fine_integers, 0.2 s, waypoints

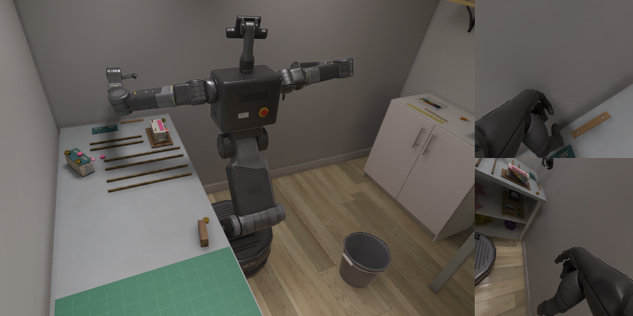R 324 -381 967, 0 0 -100, 64 77 0, 59, tips 15 -4 124, 15 97 125, 6 43 74, -10 40 66, -22 39 59. L 536 509 974, 1 0 -100, -100 1 -1, 9, tips 17 -30 106, 18 -64 108, 6 -43 74, -10 -40 66, -22 -39 59. Base. Camera -1174 583 1811, 71 -35 -61, -40 -92 6
32376,-38107,96669,-10760,-29493,-31,5925,1477,-387,12445,1510,9731,12505,634,4344,7414,-984,4026,6578,-2163,3901,5935,53575,50895,97372,-22071,22264,-146,915,1731,-2961,10647,1789,-6409,10751,629,-4343,7442,-974,-3999,6593,-2174,-3920,5913,0,0,0

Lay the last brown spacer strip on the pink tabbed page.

32346,-38113,96674,-10763,-29499,-19,5928,1482,-385,12448,1514,9749,12502,636,4350,7380,-991,4013,6532,-2143,3900,5946,53828,50928,96856,-22032,22208,-171,895,1734,-2941,10658,1710,-6366,10805,626,-4343,7453,-981,-4015,6533,-2151,-3919,5907,-17,-5,1
